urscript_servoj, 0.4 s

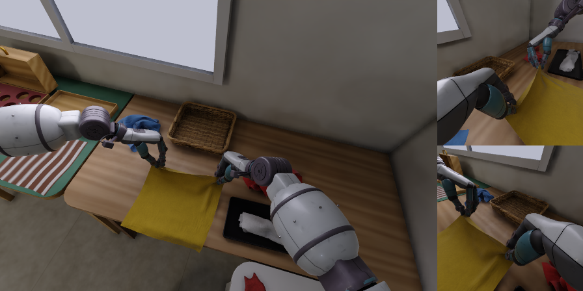R joints 109 42 -96 87 105 -43 6, 780 -75 67, -33 29 -90, 79 60 -10, 0, tips 20 48 154, 30 63 155, 5 61 155. L joints 90 57 -75 103 83 -40 22, 726 155 70, -17 -39 -90, -90 43 -2, 0, tips 22 -48 154, 31 -66 156, 6 -63 155. Torso joints 409. Base. Camera 440 -192 777, 54 22 -81, 46 -89 7
servoj([1.8953, 0.7389, -1.6707, 1.5183, 1.8309, -0.7419, 0.1100]) # right
rq_move(255) # right
set_thumb([0.020, 0.048, 0.154]) # right
set_index([0.030, 0.063, 0.155]) # right
set_middle([0.005, 0.061, 0.155]) # right
servoj([1.5688, 0.9979, -1.3051, 1.8013, 1.4561, -0.6985, 0.3828]) # left
rq_move(255) # left
set_thumb([0.022, -0.048, 0.154]) # left
set_index([0.031, -0.066, 0.156]) # left
set_middle([0.006, -0.063, 0.155]) # left
set_torso([0.409])
set_base([0.000, 0.000, 0.0000])

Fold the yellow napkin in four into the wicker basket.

servoj([1.8919, 0.7294, -1.6670, 1.5062, 1.8146, -0.7262, 0.1040]) # right
set_thumb([0.023, 0.065, 0.148]) # right
set_index([0.029, 0.051, 0.150]) # right
set_middle([0.006, 0.055, 0.152]) # right
servoj([1.5702, 0.9929, -1.3052, 1.7936, 1.4363, -0.6925, 0.3677]) # left
set_thumb([0.023, -0.066, 0.148]) # left
set_index([0.030, -0.053, 0.151]) # left
set_middle([0.006, -0.058, 0.152]) # left
